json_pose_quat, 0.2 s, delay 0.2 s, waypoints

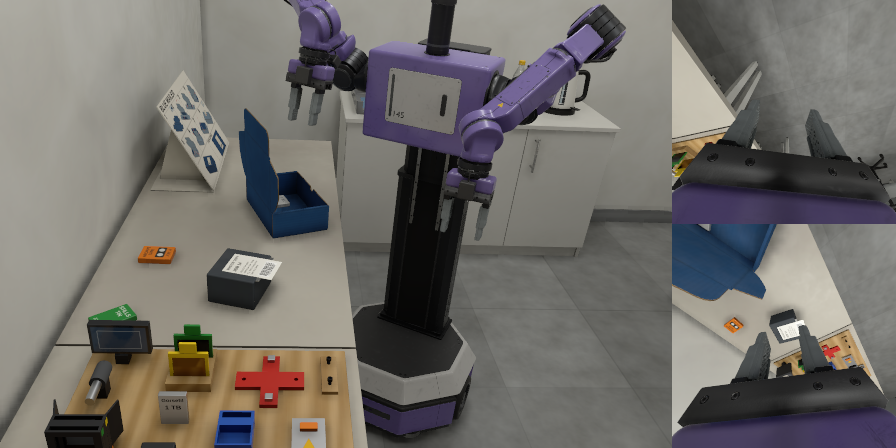R 469 -166 363, 21 -5 -98, -6 100 -7, 40. L 488 242 203, 14 1 -99, -5 100 0, 63. Base. Camera 1604 482 793, -79 -38 -47, -46 89 6
{"right": {"position": [0.469, -0.166, 0.363], "rotation": [0.102, -0.035, 0.994, -0.029], "gripper": 0.040}, "left": {"position": [0.488, 0.242, 0.203], "rotation": [0.071, -0.027, 0.997, 0.003], "gripper": 0.063}, "base": [0.000, 0.000, 0.000]}

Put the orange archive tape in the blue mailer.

{"right": {"position": [0.470, -0.166, 0.363]}, "left": {"position": [0.489, 0.242, 0.202], "rotation": [0.071, -0.030, 0.997, 0.003]}, "base": [0.114, 0.000, 0.001]}
